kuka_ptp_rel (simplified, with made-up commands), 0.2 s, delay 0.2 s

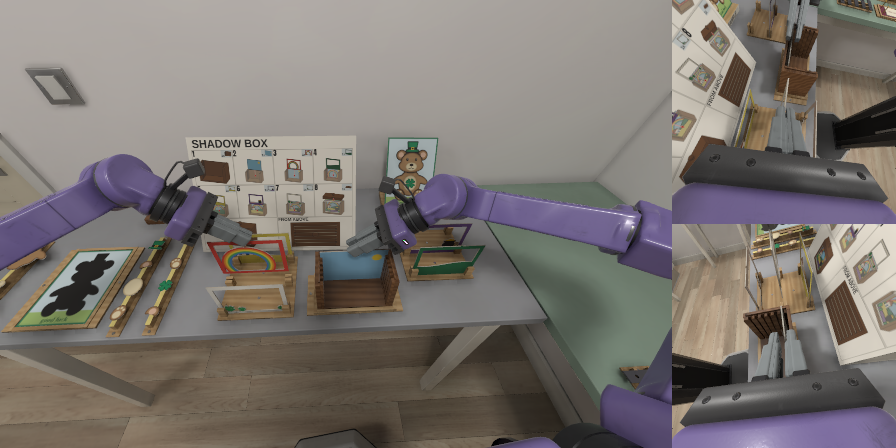R joints 122 63 56 116 132 49 -73, 470 -105 141, 8 79 -61, 99 -10 0, 11. L joints 109 58 77 100 122 76 -85, 495 118 182, -8 -75 -66, -99 10 0, 1. Torso joints 693. Base. Camera 131 -12 561, 70 -11 -71, -15 -99 0

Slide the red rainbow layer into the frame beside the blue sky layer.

R: PTP_REL {A1 1.02, A2 0.30, A3 0.08, A4 0.03, A5 -0.06, A6 1.00, A7 0.26}
R: GRIP(15.7)
L: PTP_REL {A1 1.67, A2 -5.01, A3 1.17, A4 0.05, A5 0.17, A6 -2.61, A7 6.31}
L: GRIP(0.0)
